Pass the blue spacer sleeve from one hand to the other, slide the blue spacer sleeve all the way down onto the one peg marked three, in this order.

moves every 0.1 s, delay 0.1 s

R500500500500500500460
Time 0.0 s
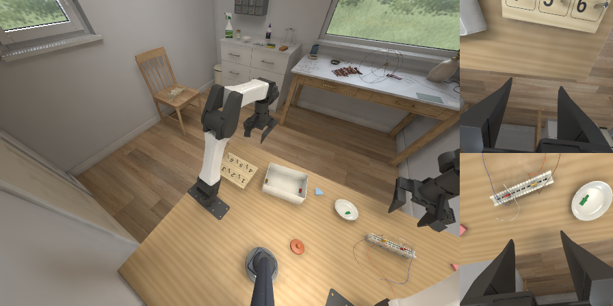C550 R643634291497600498423499564075 L529634385500600499422501563075

R493500504501500501460
R483499510502500502460
R470501518502500504471
R457503525502499506500
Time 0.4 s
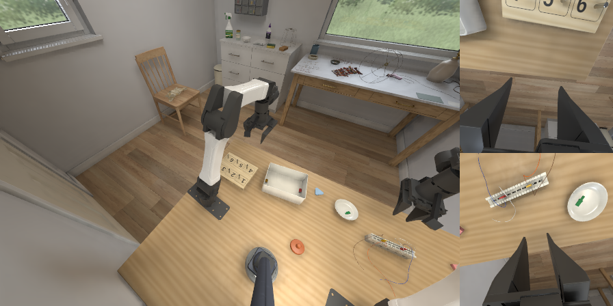C550 R640635293496600499423497564023 L529634385500600499422501563075

R450502531502499507500
R447501534503499507500
R446501535503499507500
R446501534503499507500
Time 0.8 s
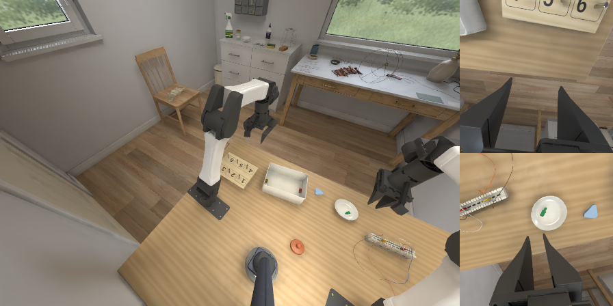C550 R622634304487599502422489562022 L529634385500600499422501563075

R446501533503499507500
R447500532503500507500
R446500531503500508500
R444500531503499508500
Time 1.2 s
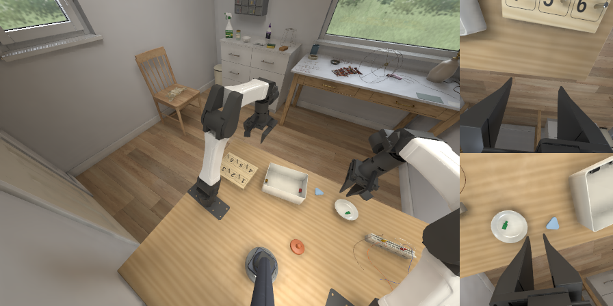C550 R602634315479598505423480561022 L529634385500600499422501563075

R443501530503499508500
R442501529503499508500
R442501529502499509500
R443502529502499509500
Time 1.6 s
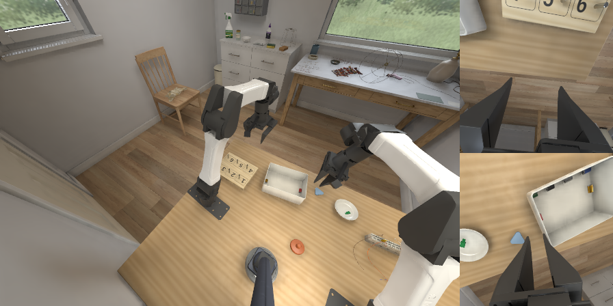C550 R581634325469595508425470559022 L529634385500600499422501563075

R445504530503500509500
R446505530503499509500
R447506530504499509500
R448507529504499509500
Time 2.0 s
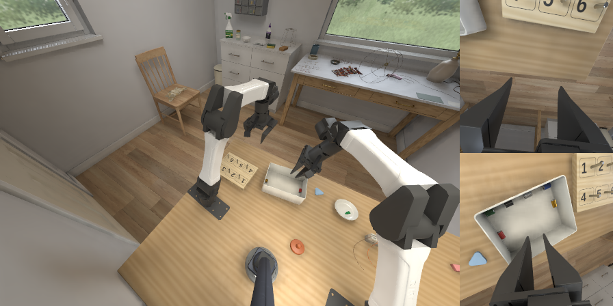C550 R561634336458590511428460557022 L529634385500600499422501563075

R455507523503499508500
R466506518503499507500
R479505511
hold
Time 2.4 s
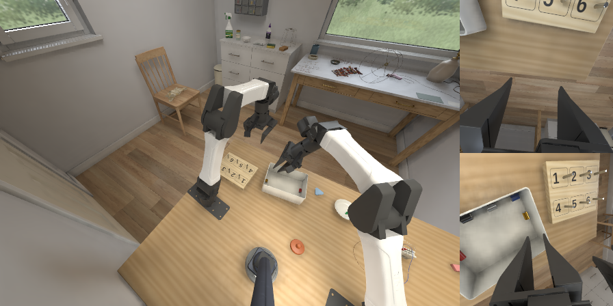C550 R547636343451586514431452554022 L529634385500600499422501563075

R494503504
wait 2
R499503498500499500500
R502501490501498498500
R502507481501496495500
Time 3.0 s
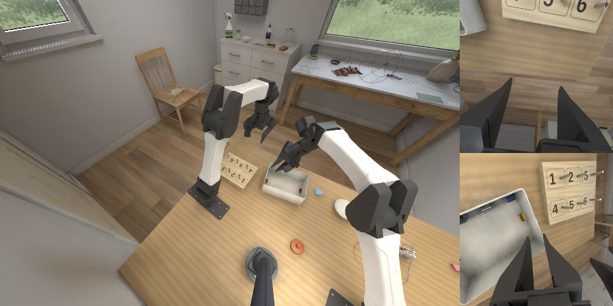C550 R546636344450586515431451554022 L529634385500600499422501563075

R499512474501495493500
R493515475502494493500
R487516480504494494500
R485515486505495495500
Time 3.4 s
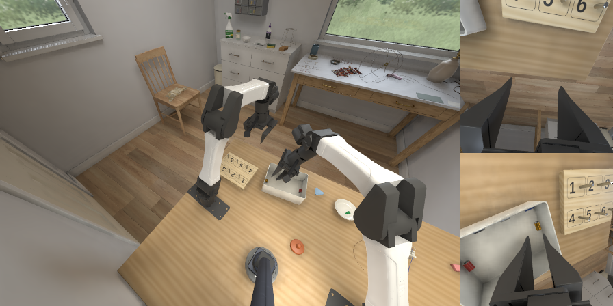C550 R546643336456589510425458551022 L529634385500600499422501563075

R486513489504496495500
R489509492
R492504495502499498500
R495500497502499499500
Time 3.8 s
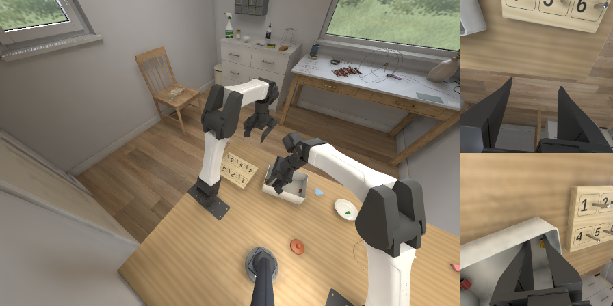C550 R541650331461591511420461546022 L529634385500600499422501563075

hold
hold
R498495500
R496501500501500499500
R495507500500500498500
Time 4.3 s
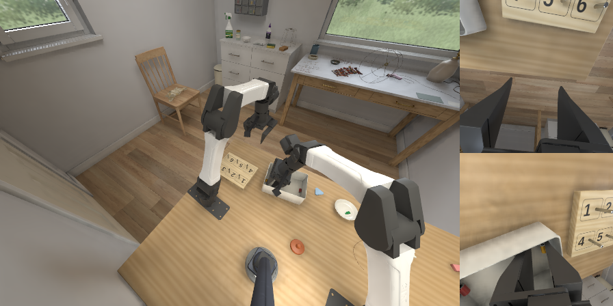C550 R540651330461592510420461545022 L529634385500600499422501563075

R494509500500500498500
R494511501500500498500
R495513501
R496515500
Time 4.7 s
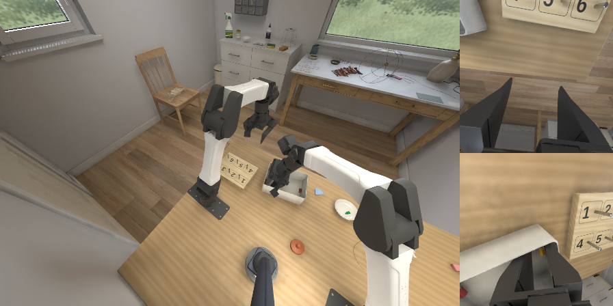C550 R538652330463592511419462545022 L529634385500600499422501563075

R496515500
R496515500
R496515499
R497515499
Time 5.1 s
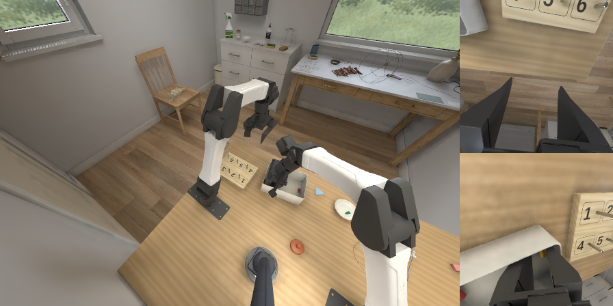C550 R538654331463592511419462545022 L529634385500600499422501563075

R499514496497500498500
R500514494496500498500
R500512494
hold
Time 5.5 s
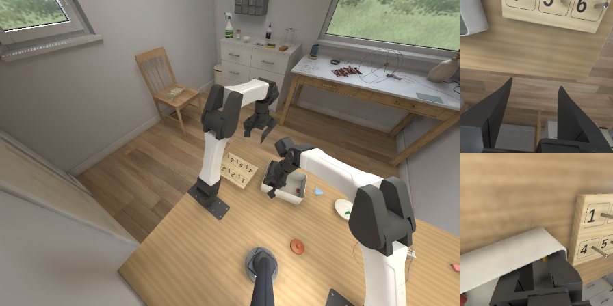C550 R537656331464593510419463545022 L529634385500600499422501563075

hold
R500511495497500498497
hold
R500510495497500498490
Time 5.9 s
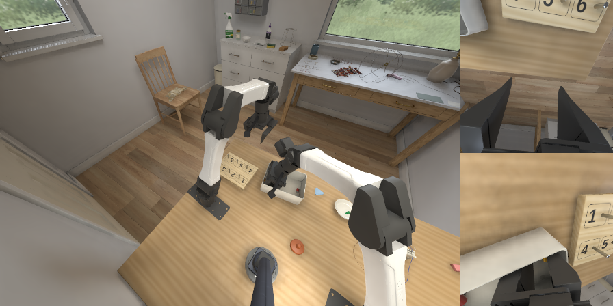C550 R537656331464593510419463545020 L529634385500600499422501563075

R499509495497500498490
R499510495497500498490
hold
hold
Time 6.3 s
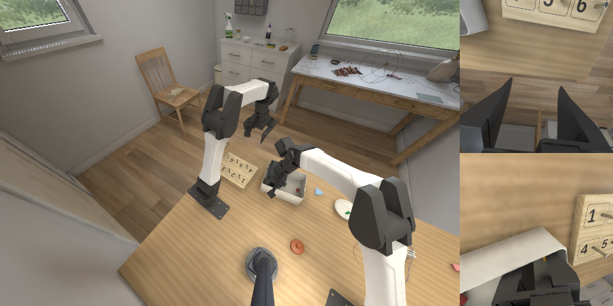C550 R537656331464593510419463545018 L529634385500600499422501563075

R499498499500501501500 L498497495499496499460
R500487502503502504500 L497494489497492497460
R503481503505503507500 L497490484495487495460
R506475504506504509500 L496487481494483494477
R509470507508506511500 L497486479494481495500
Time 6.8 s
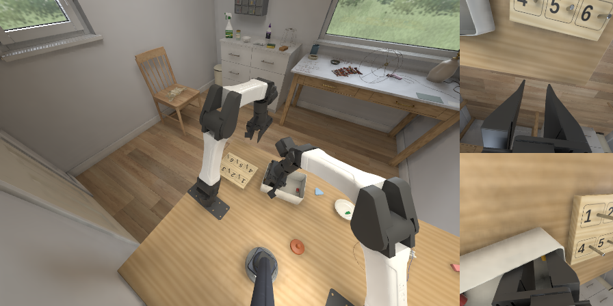C550 R537654331461591512421460545018 L529633382503600496417505556029

R509467509511506512500 L497487478493481495500
R509470509512506513500 L498487478493481495500
R508474508511506512500 L497487478492481495500
R507479508511506511500 L497486477491481495500
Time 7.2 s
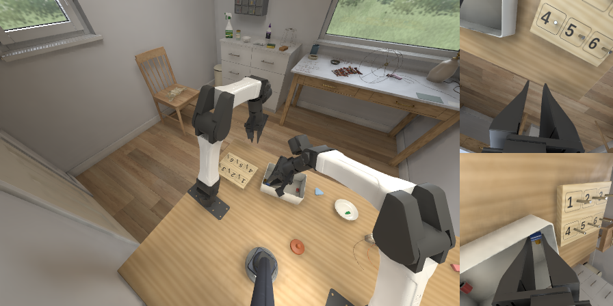C550 R541645333450583524430445545018 L529629375512599490407515534024

R506481508511505511500 L498486477491482495500
R505482509512505510500 L499486479491482496500
R505482511513505510500 L499486479491481496500
R504483511513505510500 L499486480490481496500
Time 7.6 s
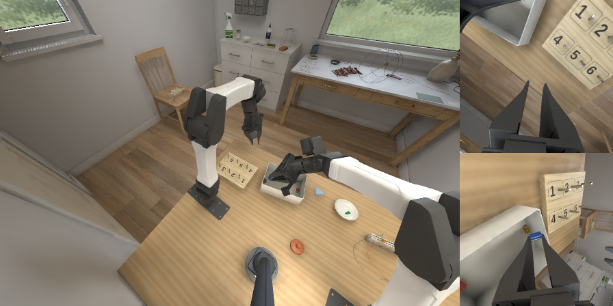C550 R543641336442572538441431542018 L529625368521596484403523510024

R503484511513505510500 L500487480490482496500
R501484511513505509500 L500487481490482496500
R498483510514504509500 L500487481489482496500
R495483508514503509500 L500487482488482496500
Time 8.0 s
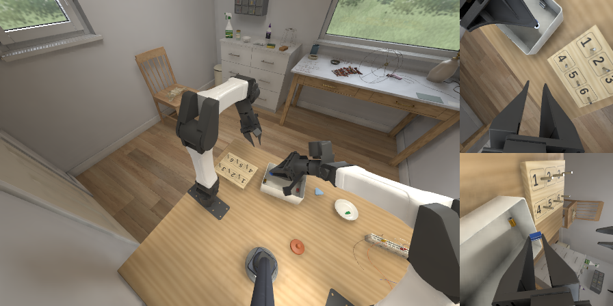C550 R544637341438559552452419534018 L529621362530593479405528485024

R493485507514503509500 L501488483488483497500
R495491508512504508500 L501489484489483497500
R496496508511505508500 L502489485489483496500
R494494507511504508500 L501490485489483496500
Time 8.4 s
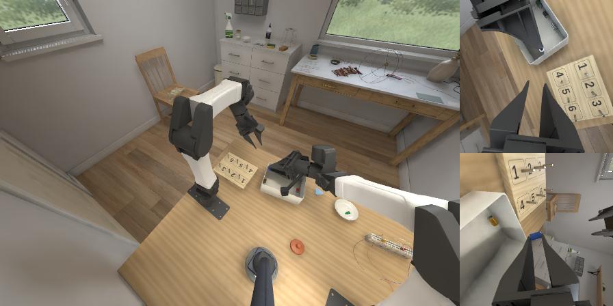C550 R542634344436543563462410522018 L530617357539589475412528461024

R492493505511503509500 L501490486488483496500
R490494503510503509500 L501491486487483496500
R490497500509503509500 L501492486487483496500
R490496497509502510500 L501494486486484497500
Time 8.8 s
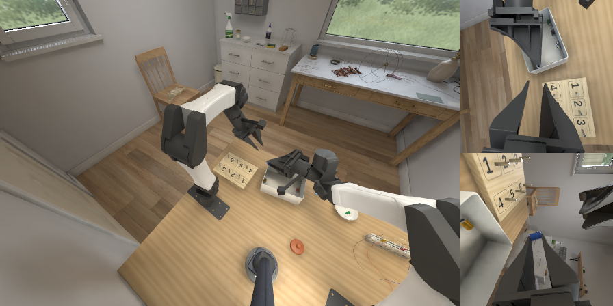C550 R540629347436524572473404509018 L531614352549583473425525439024

R491493496509502510500 L501495487486485497500
R492491494510502510500 L501496488486485497500
R492490493509501510500 L500498489487486497500
R493494493507500508500 L500499491490489497500
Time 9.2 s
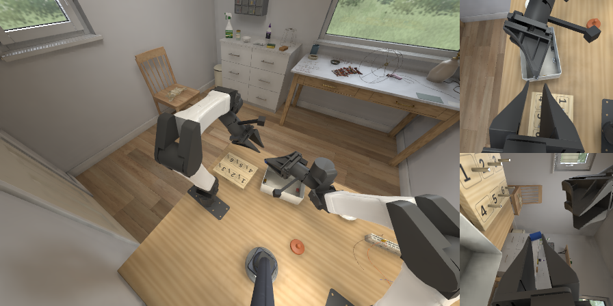C550 R537625346436506577486401496018 L532612348557576470439515422024

R494497494504500506500 L500500494493493497500
L501499496496496498500
hold
L500499499
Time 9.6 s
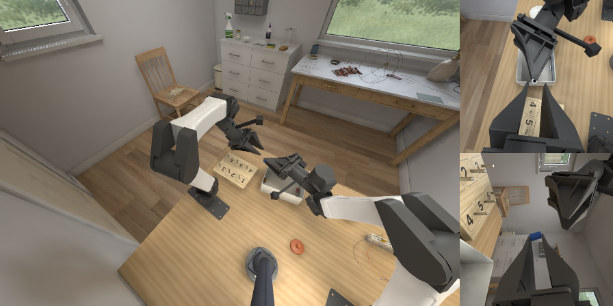C550 R535621344436495577493401489018 L532612345562572469448509415024

hold
L501500499499500499497
L503505500500504500500
L505512501502508502500
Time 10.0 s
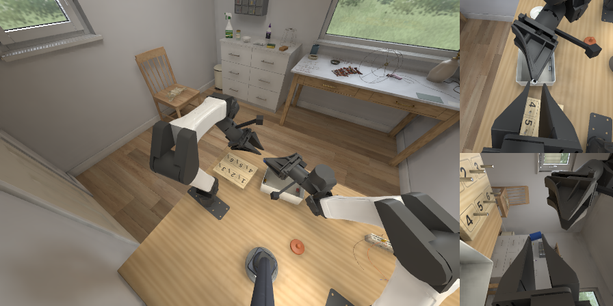C550 R535621344436495577493401489018 L532612345562572469448508415021

L507517501502511503500
L508519500503512503500
L509519501503511502500
L508520501503510502500
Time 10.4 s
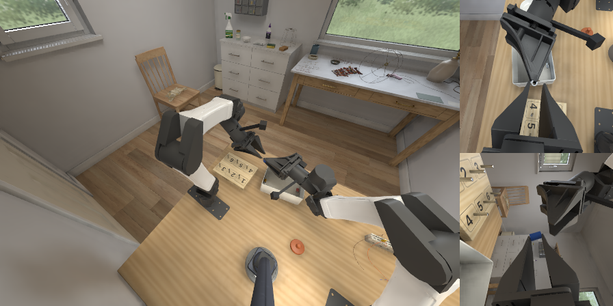C550 R535621344436495577493401489018 L534618345555574462437507423021

L506521500501508503500
L503521497500506503500
L502518497
L501513498500502502500
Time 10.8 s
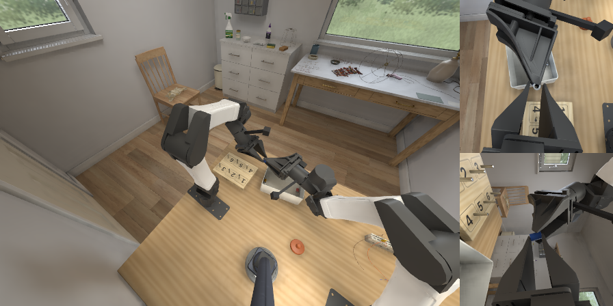C550 R535621344436495577493401489018 L536624345550576458430506429021

L501508500
hold
hold
L500502502497502498500
L500498504495503496500
